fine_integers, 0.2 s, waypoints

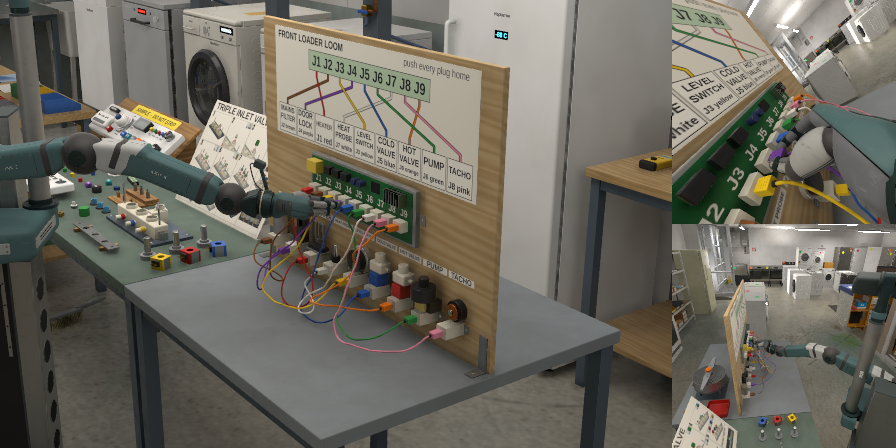R 132 905 259, -51 85 -12, 86 51 -3, 4, tips 14 33 124, 16 59 125, 7 46 62. Base. Camera 2385 908 995, -94 0 -33, 0 100 -1
13237,90518,25855,-8900,-15067,-7468,428,1443,3290,12365,1637,5880,12528,655,4557,6220,0,0,0

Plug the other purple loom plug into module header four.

12916,91008,25656,-8917,-15077,-7484,0,1854,6404,11025,2158,2794,10972,647,4506,6288,-6,1,4
